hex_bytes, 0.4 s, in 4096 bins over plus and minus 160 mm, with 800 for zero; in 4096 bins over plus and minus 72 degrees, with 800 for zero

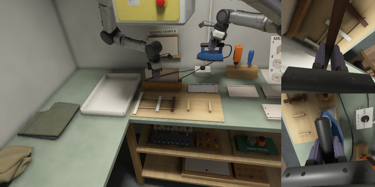R 348 480 1064, -34 94 7, 22 0 98, 25. L 18 602 1007, 0 100 0, 24 0 -97, 17. Base. Camera 778, -7 58 81, 99 13 0

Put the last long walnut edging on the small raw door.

800800800800800800FFF82542A7417F97F2A60FFF800800800
